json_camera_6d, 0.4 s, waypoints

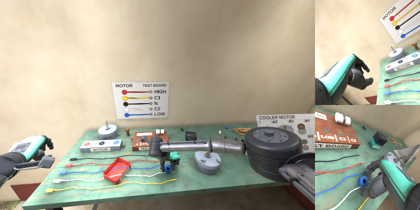R 54 315 587, -1 93 37, 71 -25 66, 56, tips 15 11 125, 24 82 126, 6 82 126, -10 41 66, -22 39 60. L -422 183 441, -20 57 80, 28 82 -51, 9, tips 15 -29 125, 15 -63 125, 6 -44 74, -10 -40 66, -21 -39 60. Base. Camera 1367, 1 -93 -37
{"right": {"position": [0.054, 0.315, 0.587], "rotation": [-0.709, -0.265, 0.654, 0.705, -0.254, 0.662], "gripper": 0.056, "thumb": [0.015, 0.011, 0.125], "index": [0.024, 0.082, 0.126], "middle": [0.006, 0.082, 0.126], "ring": [-0.010, 0.041, 0.066], "little": [-0.022, 0.039, 0.060]}, "left": {"position": [-0.422, 0.183, 0.441], "rotation": [0.939, -0.122, 0.321, 0.279, 0.816, -0.506], "gripper": 0.009, "thumb": [0.015, -0.029, 0.125], "index": [0.015, -0.063, 0.125], "middle": [0.006, -0.044, 0.074], "ring": [-0.010, -0.040, 0.066], "little": [-0.021, -0.039, 0.060]}, "base": [0.000, 0.000, 0.000]}

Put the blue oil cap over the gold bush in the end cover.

{"right": {"position": [0.054, 0.339, 0.597], "rotation": [-0.709, -0.266, 0.654, 0.705, -0.255, 0.661], "gripper": 0.056, "thumb": [0.015, 0.011, 0.124], "index": [0.024, 0.083, 0.126], "middle": [0.006, 0.082, 0.126], "ring": [-0.010, 0.041, 0.065], "little": [-0.021, 0.039, 0.060]}, "left": {"position": [-0.422, 0.183, 0.441], "rotation": [0.939, -0.122, 0.321, 0.279, 0.816, -0.506], "gripper": 0.009, "thumb": [0.015, -0.029, 0.125], "index": [0.015, -0.063, 0.125], "middle": [0.006, -0.043, 0.074], "ring": [-0.010, -0.040, 0.066], "little": [-0.021, -0.039, 0.060]}, "base": [0.000, 0.000, 0.000]}
